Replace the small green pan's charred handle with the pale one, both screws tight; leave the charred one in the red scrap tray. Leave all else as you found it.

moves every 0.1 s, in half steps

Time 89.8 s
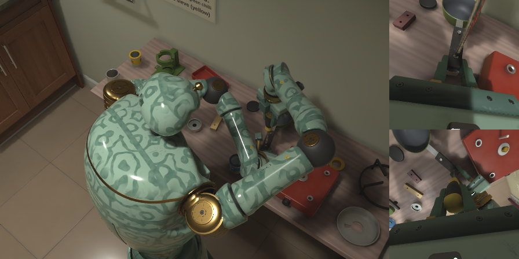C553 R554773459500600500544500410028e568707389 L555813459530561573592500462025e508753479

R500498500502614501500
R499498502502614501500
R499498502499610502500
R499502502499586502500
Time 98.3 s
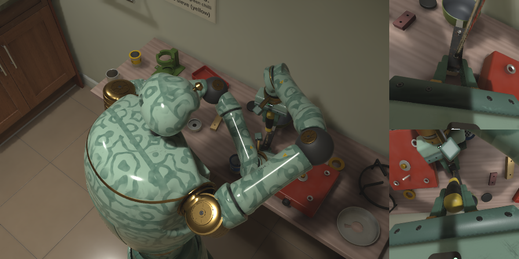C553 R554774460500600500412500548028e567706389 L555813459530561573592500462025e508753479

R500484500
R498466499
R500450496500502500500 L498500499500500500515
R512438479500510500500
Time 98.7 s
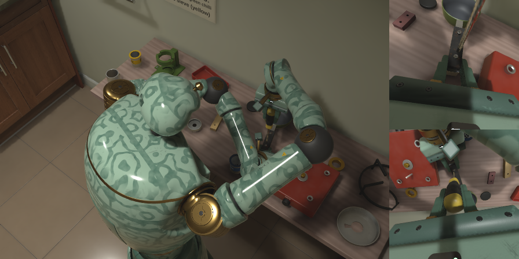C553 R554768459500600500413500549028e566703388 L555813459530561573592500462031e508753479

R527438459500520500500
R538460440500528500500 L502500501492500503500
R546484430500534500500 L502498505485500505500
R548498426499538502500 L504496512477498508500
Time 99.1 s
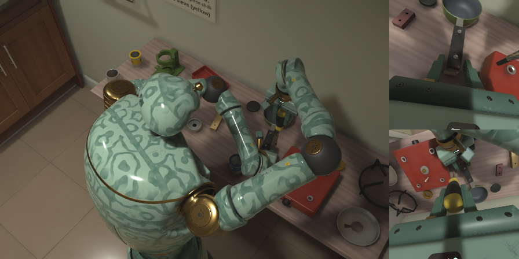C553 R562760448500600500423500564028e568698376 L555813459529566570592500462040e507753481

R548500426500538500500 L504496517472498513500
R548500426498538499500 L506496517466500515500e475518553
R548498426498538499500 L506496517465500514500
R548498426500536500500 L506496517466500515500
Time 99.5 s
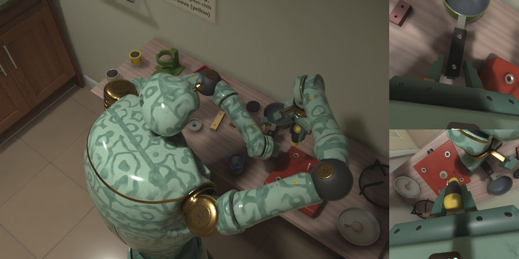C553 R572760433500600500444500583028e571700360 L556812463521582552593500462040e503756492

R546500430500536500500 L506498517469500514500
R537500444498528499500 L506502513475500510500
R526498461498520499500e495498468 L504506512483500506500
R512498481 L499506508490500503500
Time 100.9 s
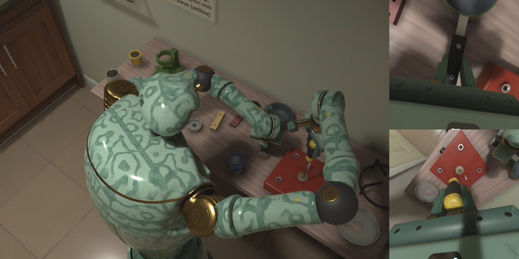C553 R581760421500600500464500593028e571701349 L558812466514593534593500462025e498758498

L500470500
L500462500
L498460499
L498464499
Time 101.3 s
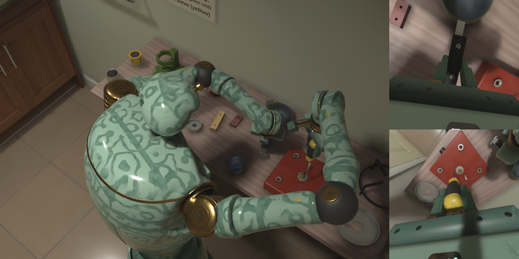C553 R581760421500600500464500593028e571701349 L558805466515593534593499462025e499753499

L500478500
hold
hold
hold
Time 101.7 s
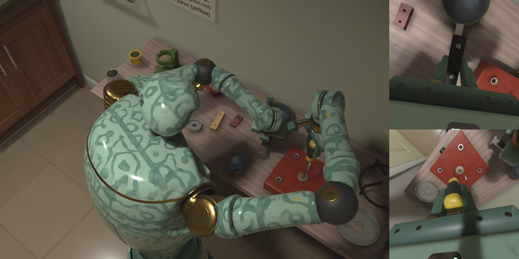C553 R581760421500600500464500593028e571701349 L558802466514593534593500462025e499751499

L486498518500494500500
L471496540500490500500
L456496569500484500500
L446496589500478500500e449492566
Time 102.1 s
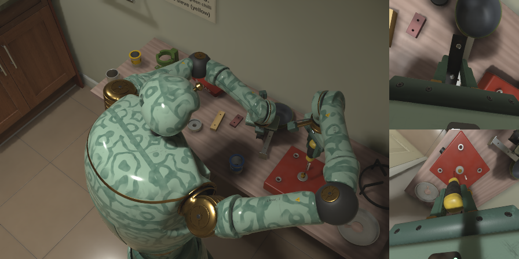C553 R581760421500600500464500593028e571701349 L551802476512593536596499470025e495750506

L439494597499474502500e439492569
L436494598501474503500e436490565
L436494598501474503500
L438496598502476501500
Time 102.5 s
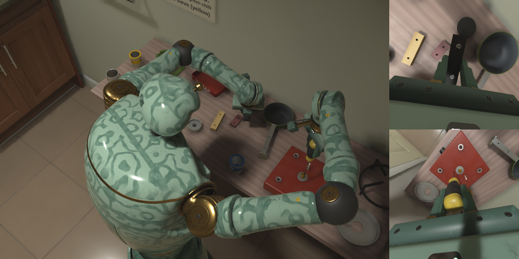C553 R581760421500600500464500593028e571701349 L539801497505593537599500488025e481748520

L438494598500476500500
L436494598499474502500
L438494598499474502500
L438494598502474501500
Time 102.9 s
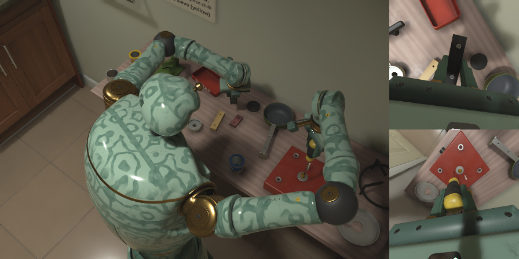C553 R581760421500600500464500593028e571701349 L526800518498593537600500507025e465746530

L439494597502476501500
L437494596502476501500
L436494598500476500500e429504518
L439496597500476500500
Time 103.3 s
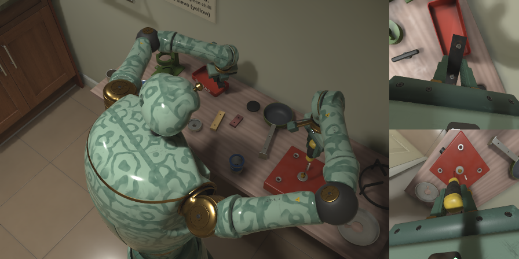C553 R581760421500600500464500593028e571701349 L513799538491593536597500524025e449745535

L442512589502476501500
L451530576502480501500
L470542544502488501500
L490544515
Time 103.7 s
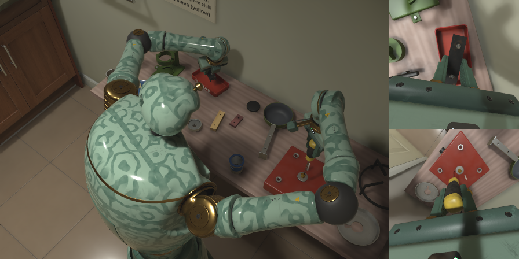C553 R581760421500600500464500593028e571701349 L505806551486593535593500536025e440748536

L498528499
L501510498
hold
hold
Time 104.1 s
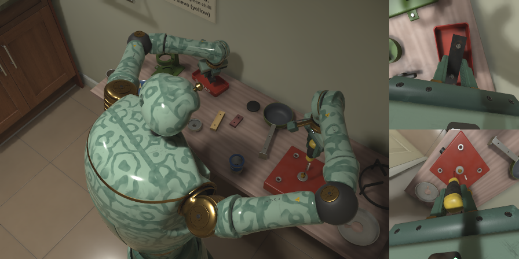C553 R581760421500600500464500593028e571701349 L505808551487593535593500536025e440750536

L501504498500494500500
L502512501500486500500
L504522501500478500500
L504530501500476500500
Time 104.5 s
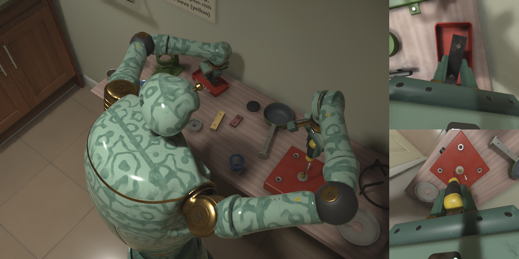C553 R581760421500600500464500593028e571701349 L505812551482593533589500546025e443751535

L502540501500484500500
L500544500
L498538499
L498524499501500498500
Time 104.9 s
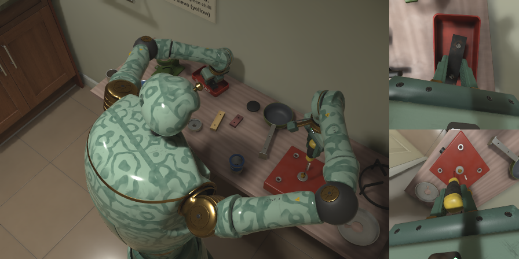C553 R581760421500600500464500593028e571701349 L506820552481593532586500550025e445755534

L501512498
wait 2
L498498499
hold
L498500499
L500504500
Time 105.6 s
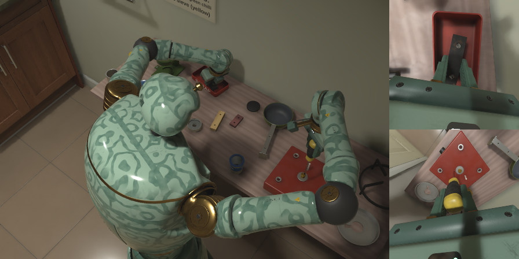C553 R581760421500600500464500593028e571701349 L506821552481593532586500550025e445756534

hold
hold
hold
L498502499500500500511
L498500499
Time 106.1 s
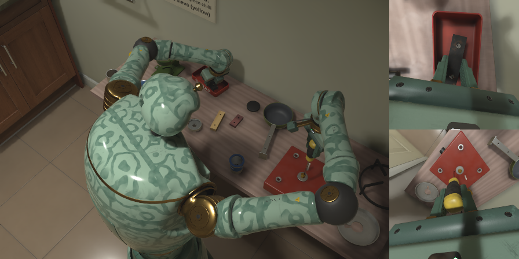C553 R581760420500600500464500593028e571701349 L506821552481593532586500550034e445756534

hold
L500494500
L501474498
L499450497
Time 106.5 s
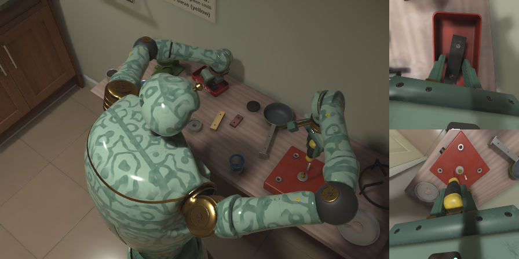C553 R581760421500600500464500593028e571701349 L506820552481593532586500550036e445755534

L493424491
L485410479
L483428450500512500500
L486456426500524500510
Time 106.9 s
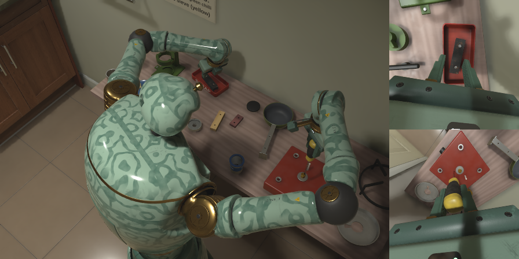C553 R581760421500600500464500593028e571701349 L503804547483593533588499547036e441747536

L494480416499534502500
L505492420499538502512
L511500423497540501500
L513502423497540501500
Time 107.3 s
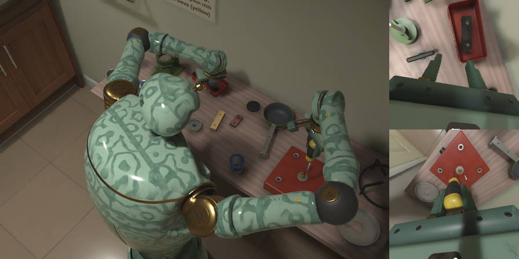C553 R581760421500600500464500593028e571701349 L504801530492593537597500523050e441746536

L512500425499538502500
L512500425500538500500
L513500423498540499500
L513500423498540499500
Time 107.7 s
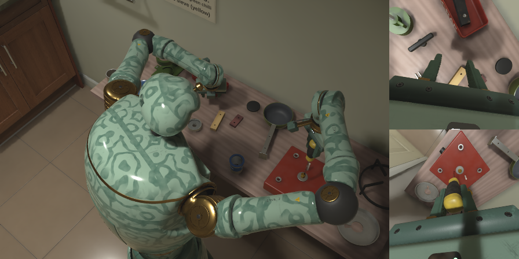C553 R581760421500600500464500593028e571701349 L506801514502593538600500494050e446748535

L513502423500540500500
L512506425500538500500
L510524429497536501500
L507542438497532501500
